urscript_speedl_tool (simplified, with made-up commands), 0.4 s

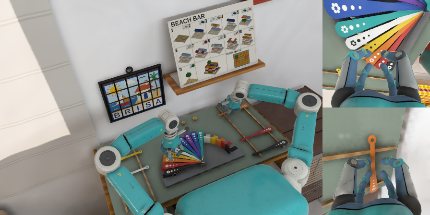R 264 1013 1140, -16 90 40, 42 -31 85, 32, tips 0 -23 124, 23 0 123, 0 23 123, -23 0 123. L -53 974 817, 0 100 0, 98 0 -22, 33, tips 0 23 123, 23 0 123, 0 -23 123, -23 0 123. Base. Camera 1061, -7 64 76, 99 11 0

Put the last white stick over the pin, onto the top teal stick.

right: speedl(in_tool([0.000, 0.000, 0.000, 0.00, 0.00, 0.00]), a=5)
right: rq_move(189)
right: set_thumb([0.000, 0.000, 0.000])
right: set_index([0.000, 0.000, 0.000])
right: set_middle([0.000, 0.000, 0.000])
right: set_ring([0.000, 0.000, 0.000])
left: speedl(in_tool([-0.036, -0.083, 0.015, -0.01, 0.00, -1.40]), a=5)
left: rq_move(187)
left: set_thumb([0.000, 0.000, 0.000])
left: set_index([0.000, 0.000, 0.000])
left: set_middle([0.000, 0.000, 0.000])
left: set_ring([0.000, 0.000, 0.000])
set_base([0.000, 0.000, 0.000])
